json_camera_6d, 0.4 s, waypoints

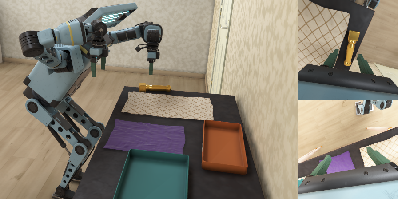R -246 -141 1770, -5 92 39, 24 -37 90, 110. L 10 -169 2145, -5 92 39, 2 -39 92, 60. Base. Camera 827, 5 -92 -39
{"right": {"position": [-0.246, -0.141, 1.770], "rotation": [-0.969, -0.142, 0.202, 0.242, -0.372, 0.896], "gripper": 0.110}, "left": {"position": [0.010, -0.169, 2.145], "rotation": [-0.998, -0.056, -0.002, 0.020, -0.394, 0.919], "gripper": 0.060}, "base": [0.000, 0.000, 0.000]}

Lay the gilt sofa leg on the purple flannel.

{"right": {"position": [-0.246, -0.141, 1.770], "rotation": [-0.969, -0.142, 0.202, 0.242, -0.372, 0.896], "gripper": 0.110}, "left": {"position": [0.032, -0.093, 2.196], "rotation": [-0.998, -0.032, -0.054, -0.037, -0.392, 0.919], "gripper": 0.060}, "base": [0.000, 0.000, 0.000]}
